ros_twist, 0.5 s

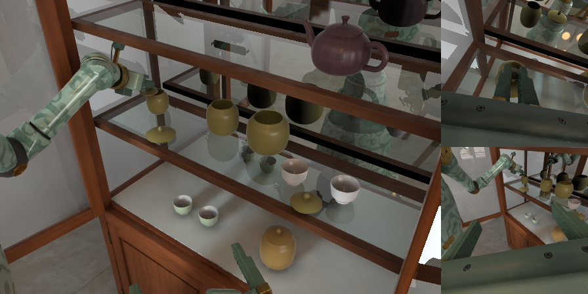R 432 -87 252, -18 97 -16, 96 21 17, 110. L 348 734 105, 52 68 -52, 79 -61 -1, 11. Camera 440 -393 632, 8 82 -56, 99 -12 -2

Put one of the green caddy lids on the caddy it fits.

right_twist: {linear: {x: 0.000, y: 0.000, z: 0.000}, angular: {x: 0.00, y: 0.00, z: 0.00}}
right_gripper: {position: 0.110}
left_twist: {linear: {x: 0.033, y: 0.035, z: -0.026}, angular: {x: 0.00, y: 0.00, z: -0.02}}
left_gripper: {position: 0.000}
